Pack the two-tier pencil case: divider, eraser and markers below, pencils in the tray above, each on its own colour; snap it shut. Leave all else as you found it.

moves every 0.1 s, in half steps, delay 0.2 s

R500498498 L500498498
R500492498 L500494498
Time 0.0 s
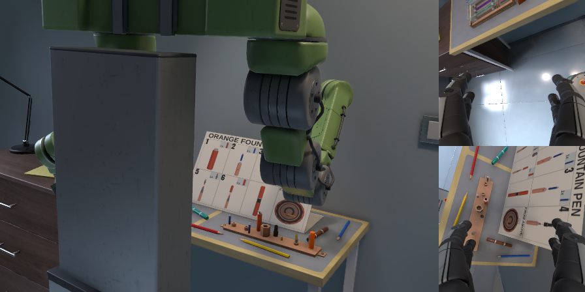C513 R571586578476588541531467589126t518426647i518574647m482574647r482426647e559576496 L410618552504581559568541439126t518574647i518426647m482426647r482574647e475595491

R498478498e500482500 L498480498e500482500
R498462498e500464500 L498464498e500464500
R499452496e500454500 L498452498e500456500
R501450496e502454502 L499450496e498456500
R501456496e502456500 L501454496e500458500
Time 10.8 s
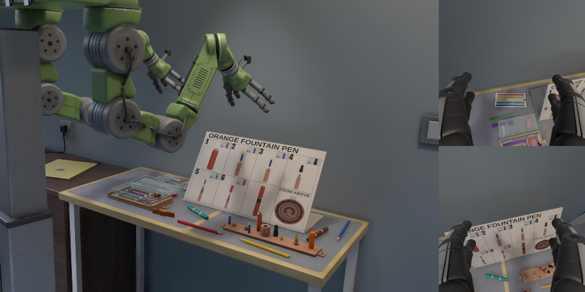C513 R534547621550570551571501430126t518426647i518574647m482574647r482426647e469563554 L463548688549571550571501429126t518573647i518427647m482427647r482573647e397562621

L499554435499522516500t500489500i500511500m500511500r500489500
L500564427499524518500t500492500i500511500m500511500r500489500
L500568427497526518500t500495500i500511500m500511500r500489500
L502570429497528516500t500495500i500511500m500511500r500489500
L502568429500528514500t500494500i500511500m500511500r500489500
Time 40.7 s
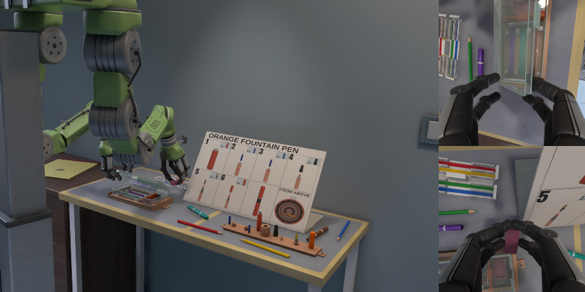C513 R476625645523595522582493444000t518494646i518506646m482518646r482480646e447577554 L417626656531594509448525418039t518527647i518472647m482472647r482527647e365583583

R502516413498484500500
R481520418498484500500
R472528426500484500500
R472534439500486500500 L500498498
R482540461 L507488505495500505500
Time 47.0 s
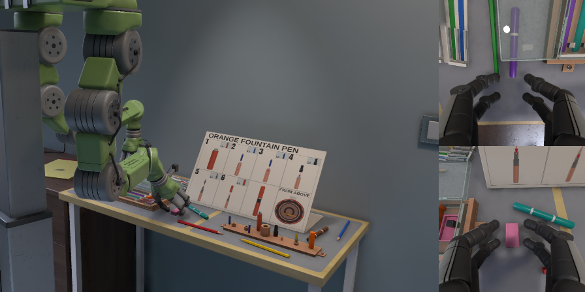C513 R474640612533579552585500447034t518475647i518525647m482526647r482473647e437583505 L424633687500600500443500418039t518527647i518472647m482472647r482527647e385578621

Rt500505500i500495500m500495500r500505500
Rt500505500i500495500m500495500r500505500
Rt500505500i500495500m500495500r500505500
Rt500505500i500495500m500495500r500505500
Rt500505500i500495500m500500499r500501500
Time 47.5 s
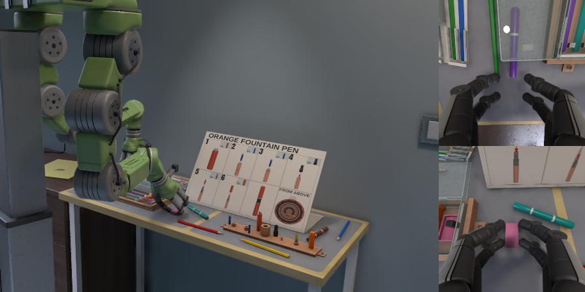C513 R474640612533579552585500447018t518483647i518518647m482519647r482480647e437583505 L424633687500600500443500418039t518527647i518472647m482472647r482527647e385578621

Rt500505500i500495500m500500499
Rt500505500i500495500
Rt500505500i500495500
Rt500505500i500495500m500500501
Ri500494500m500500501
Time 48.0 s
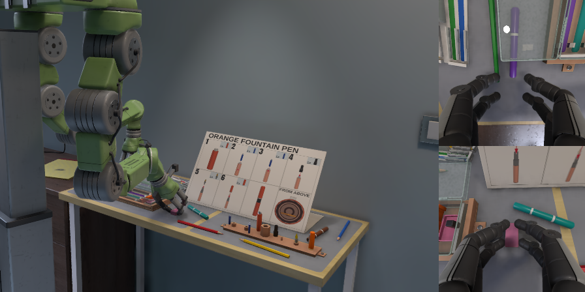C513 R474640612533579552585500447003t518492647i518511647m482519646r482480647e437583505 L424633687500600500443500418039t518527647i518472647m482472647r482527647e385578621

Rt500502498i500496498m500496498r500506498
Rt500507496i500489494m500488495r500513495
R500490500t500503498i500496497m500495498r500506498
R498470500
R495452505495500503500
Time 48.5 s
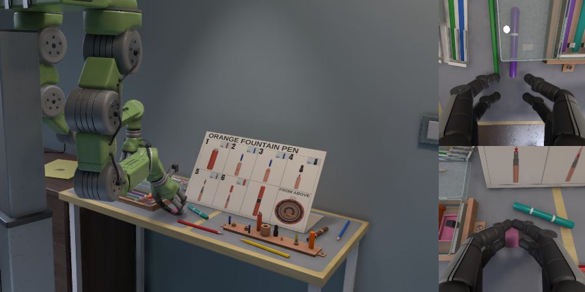C513 R474640612533579552585500447000t518495646i518506646m482518646r482482646e437583505 L424633687500600500443500418039t518527647i518472647m482472647r482527647e385578621

R489446516488498512500
R483456530483496519500
R480472535478494523500
R477480539476496520500
R473480540477498518500
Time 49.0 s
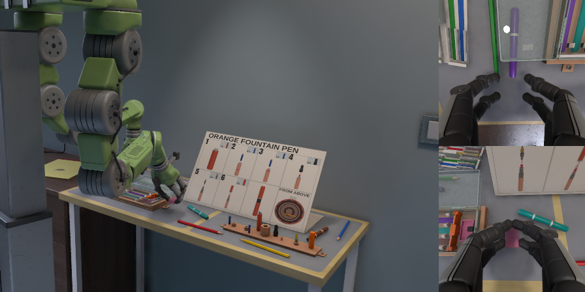C513 R471629617524586544585503448000t518494646i518507646m482518646r482482646e439582516 L424633687500600500443500418039t518527647i518472647m482472647r482527647e385578621

R474482532482500513500
R482486521489502506500
R483488517491502505500
R478488521491502505500t500502499i500497499
R467492527485504506500
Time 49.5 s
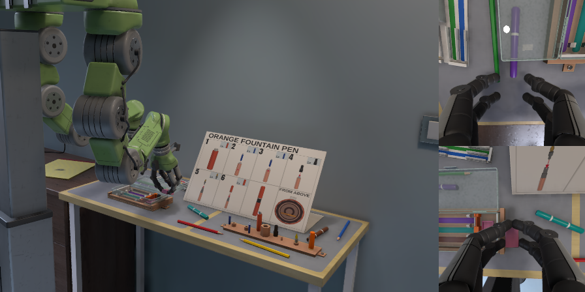C513 R465625626513595528585504448000t518494646i518507646m482518646r482482646e443580533 L423633687500600500443500418039t518527647i518472647m482472647r482527647e385578620

R452500535479504507500
R448504534479502507500
R457506525485500506500
R473502514491500505500
hold
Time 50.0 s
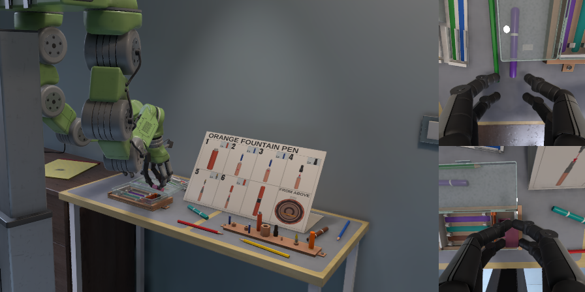C513 R454625633509599513584500445000t518494646i518507646m482518646r482482646e443575549 L424633687500600500443500418039t518527647i518472647m482472647r482527647e385578620

hold
Ri500496498
hold
hold
hold
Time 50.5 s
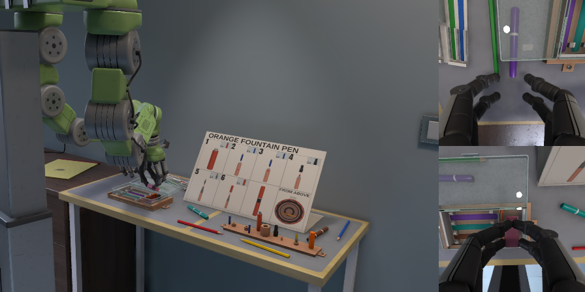C513 R452626634507599511584500445000t518494646i518507646m482518646r482482646e443574551 L423633687500600500443500418039t518527647i518472647m482472647r482527647e385578620

Ri500497499
R499506496500498500500
R499518496500498502500
R499526496500498502500
R501528496
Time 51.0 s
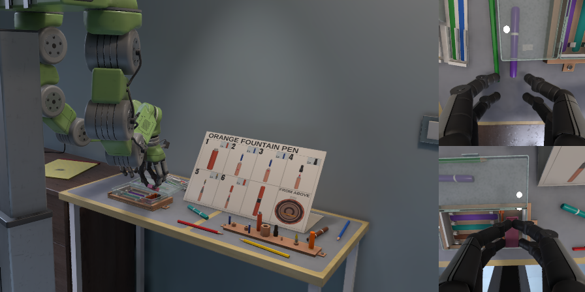C513 R452627634507599511584500446000t518494646i518507646m482518646r482482646e443575550 L423633687500600500443500418039t518527647i518472647m482472647r482527647e385578620

R501528496
R500526498502500500500
R500520498
hold
hold
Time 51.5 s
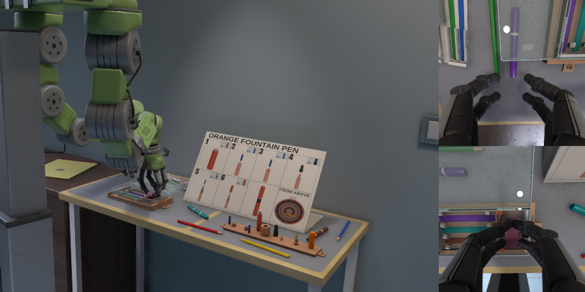C513 R452634634506599511585501447000t518494646i518507646m482518646r482482646e443577550 L423633687500600500443500418039t518527647i518472647m482472647r482527647e385578620

hold
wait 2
Rt500500499i500498499m500496499r500504499
Rt500493500i500505500m500499500r500501500
Rt500486500i500512500m500503500r500497500
Rt500486501i500514501m500504500r500497500
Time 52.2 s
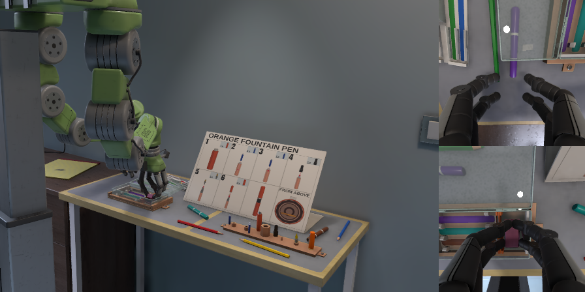C513 R452635634506599511585501447000t518492646i518508646m482518646r482481647e443577550 L423633687500600500443500418039t518527647i518472647m482472647r482527647e385578620

Rr500497500
Rm500504500
Rm500503501r500499500
Rm500503501
Rm500503501
hold
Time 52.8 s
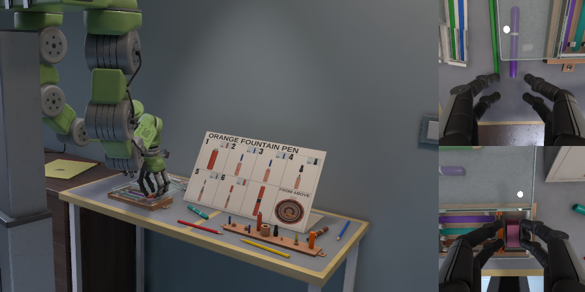C513 R452635634506599511585501447027t518478647i518522647m482522646r482478647e443577550 L423633687500600500443500418039t518527647i518472647m482472647r482527647e385578620

Rm500503501
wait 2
R486496500
R474494500
R469496493m500501500
R472502483m500499500
R484506487m500498500
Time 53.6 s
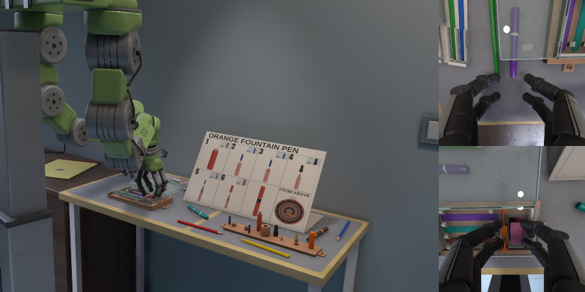C513 R449634634506599511585501447027t518478647i518522647m482524647r482478647e442577549 L424633687500600500443500418039t518527647i518472647m482472647r482527647e385578620

R496508499
R503508507
R507508509m500498500
hold
R502508502m500498500
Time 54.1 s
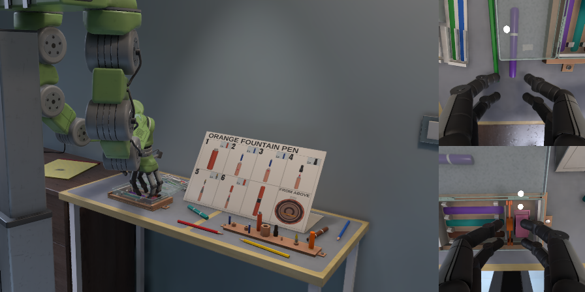C513 R446635633507599511585500447027t518478647i518522647m482523646r482478647e441577550 L423633687500600500443500418039t518527647i518472647m482472647r482527647e385578621

hold
Rm500499501
R500506498
Rm500500502
R502506500
hold
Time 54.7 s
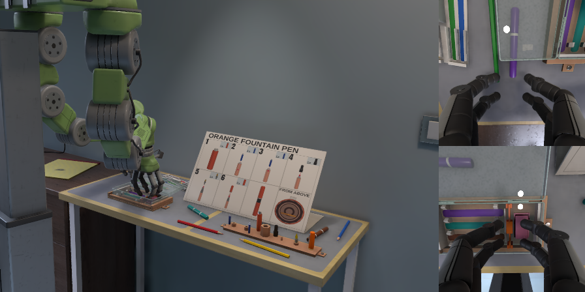C513 R447635634507599511585500447027t518478647i518522647m482521646r482478647e442577550 L423633687500600500443500418039t518527647i518472647m482472647r482527647e385578621

R502508502
Rm500501502
R502508500m500502502
hold
hold
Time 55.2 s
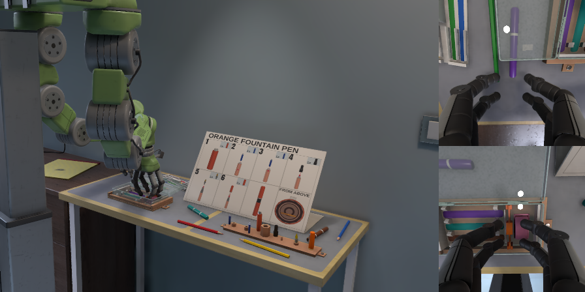C513 R447636634506599510585500447027t518478647i518522647m482522647r482478647e442576551 L424633687500600500443500418039t518527647i518472647m482472647r482527647e385578621

R500496498t500501500i500499500m500498500r500501500 Lt500499500i500501500m500501500r500499500
R503476496t500502499i500497499m500496499r500503499e500502498 L499502496t500494500i500505500m500506500r500494500
R509456493502496498500t500506499i500491498m500490497r500508498e503498496 L499506496i500505500
R534452481503490494500t500509497i500487496m500486495r500513496e505498485 L499508494t500494500i500505500m500506500r500494500
R559460471504486488500t500500501i500501501m500502501r500500501e509502471 L501506496t500498499i500503499m500503499r500497499
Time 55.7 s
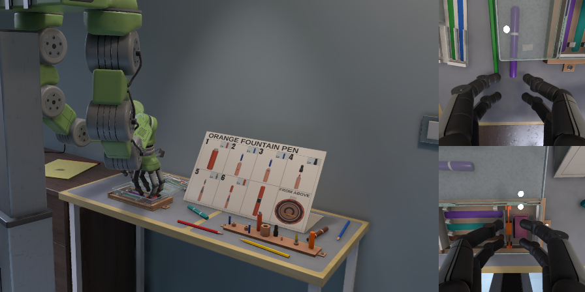C513 R448632634507599512585500448021t518481646i518518646m482517646r482481646e442577550 L423634687500600500443500418030t518522647i518476647m482477647r482523647e385579620

R580480460505482485500m500507502e509510459 L501508494t500493498i500510497m500510497r500490497
R590494456507480483500e508516453 L501506496t500498499i500502499m500502499r500498499e500502500
R595500453507478483500 L499508496t500496499i500505499m500506499r500494499
R595500451505478483500i500501500 L499508496t500503501i500498501m500497501r500504501
R594498449505476485500 L499512496
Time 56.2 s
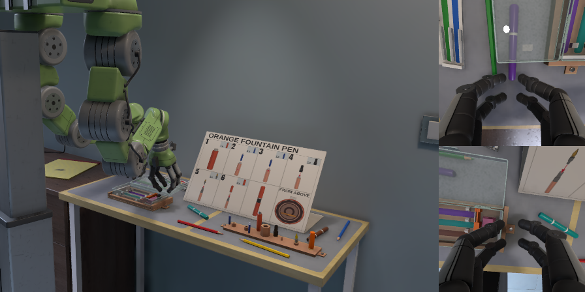C513 R469627625516597519592492463022t518481647i518519647m482519647r482481647e444579538 L423636687500600500443500418018t518517645i518483645m482484645r482516645e385579620

R590494444504476488500 L500514498i500497501m500496501r500504501
R589490440503476492500 L500516500
R585488437505474495500 L500516498i500499501
R582484432504472499500 L498516498
R579480428504472503500 L498512498
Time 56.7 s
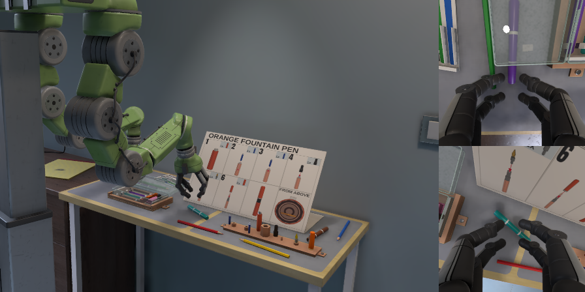C513 R494625610519594527598485484022t518481647i518519647m482519647r482481647e443581528 L423641686500600500443500418023t518519646i518480646m482481646r482519646e385580620

R575476425505472507500 L498506498
R573476425504472511500 L500502498
R574476423504472511500e546496518 L500500498e502498500
R572478421506470511500
R572484419506470511500
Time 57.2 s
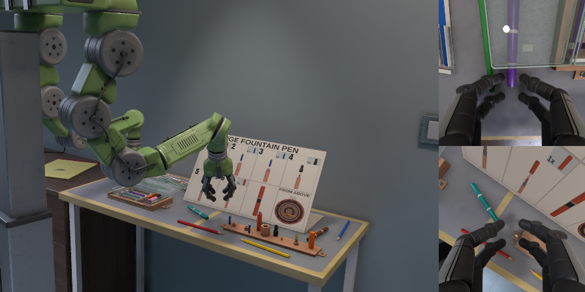C513 R515619591503593535599493510022t518481647i518519647m482519647r482481647e449580530 L423642686500600500443500418023t518519646i518480647m482481646r482519646e385581619

R572492419509470510500
R568502418511468510500
R567514416511468510500
R562526417511468508500
R560534421511468508500
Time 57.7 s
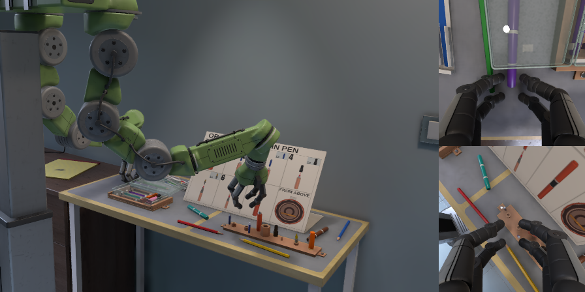C513 R533618569482589542592500538022t518481647i518519647m482519647r482481647e469574530 L423643686500600500443500418023t518519646i518480647m482481646r482519646e385581619

R552542428511470506500
R543544436512474504500
R528538452508480503500
R517526468504488501500
R507512485
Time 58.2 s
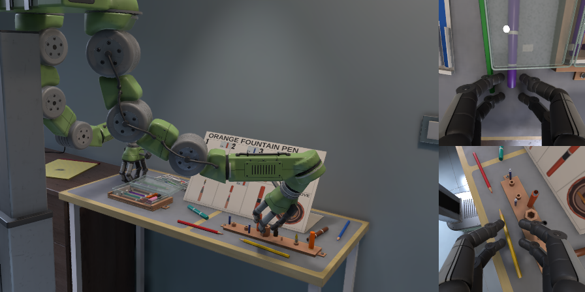C513 R547629551465582545579501561022t518481647i518519647m482519647r482481647e491568525 L424642686500600500443500418023t518519646i518480647m482481646r482519646e385581619

R499502496500498498500
hold
R496498501498500500500
hold
hold
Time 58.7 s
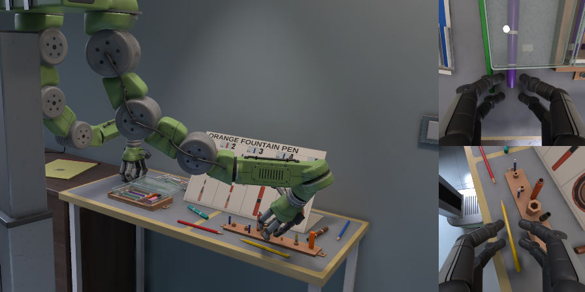C513 R548631550464582545578500563022t518481647i518519647m482519647r482481647e494568524 L424642686500600500443500418023t518519646i518480647m482481646r482519646e385581619

hold
R498498500
L496500501
hold
hold
hold
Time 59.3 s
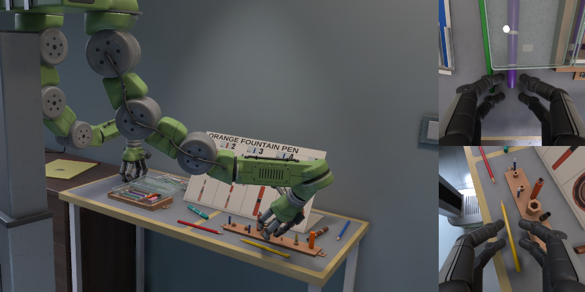C513 R548631550464582544578500563022t518481647i518519647m482519647r482481647e494568524 L423643686500600500443500418023t518519646i518480647m482481646r482519646e385581619

Lt500495500i500505500m500504500r500496500
hold
Lt500495500i500506500m500504500r500496500
L496500499t500495500i500506500m500504500r500496500
Lt500495500i500506500m500504500r500496500
Lt500501500i500501499m500504500r500496500
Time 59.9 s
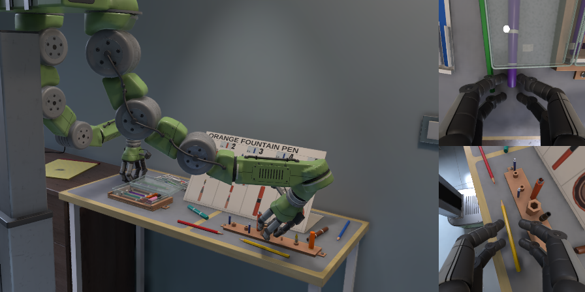C513 R548631550464582544578500563022t518481647i518519647m482519647r482481647e494568524 L423643686500600500443500418013t518514647i518485647m482485646r482515646e385581619

Lm500505500r500496500
R498498500 Lr500496500
Lm500505500r500496500
Lm500505500r500496500
Lm500505500r500496500
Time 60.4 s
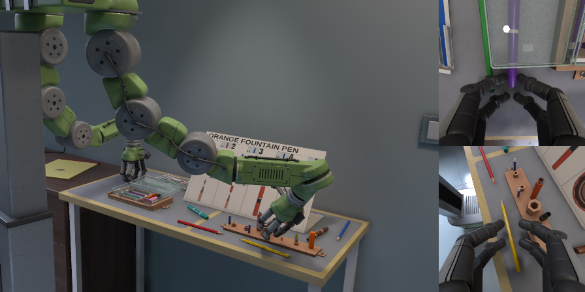C513 R548631550464582544578500563022t518481647i518519647m482519647r482481647e494568524 L423643686500600500443500418013t518515647i518486646m482491646r482509646e385581619

Lt500497499i500503499m500502499r500497499
Lt500493497i500510496m500508495r500492495
Lt500489495i500515493m500514492r500486492
Lt500489495i500516493m500515492r500485492
Lt500490496i500515494r500486493
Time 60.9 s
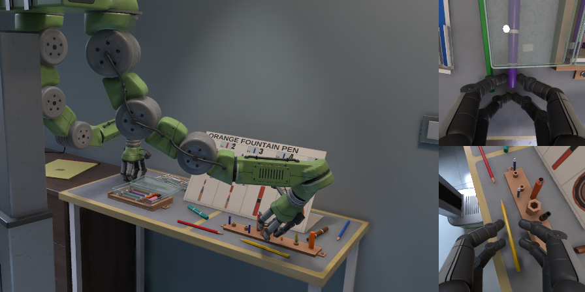C513 R548631550464582544578500563022t518481647i518519647m482519647r482481647e494568524 L423643686500600500443500418009t518513646i518488645m482495645r482506645e385581619

L489498504
L472498512
L457498515
L448498518
L444498519
L443498515
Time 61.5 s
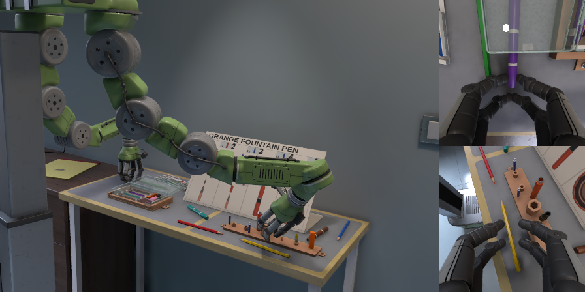C513 R548631550464582544578500563022t518481647i518519647m482519647r482481647e494568524 L417642689500600500443500418009t518513646i518488646m482495645r482506645e382581620

L444500509
L442500505
L445500503
L453500500
L468500499
